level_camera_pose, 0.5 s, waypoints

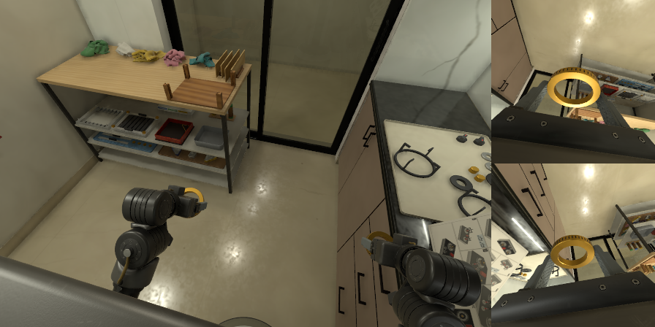R 355 579 216, 14 82 55, -97 0 24, 75. L -171 580 349, 14 83 55, -97 0 25, 91. Base. Camera 770, 0 76 65, 100 0 0
R589645304514582555403500524075 L457645337514583555403500525091 B500500500

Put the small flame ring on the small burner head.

R589645305514582555403500524069 L457645338514583555403500525085 B427500499
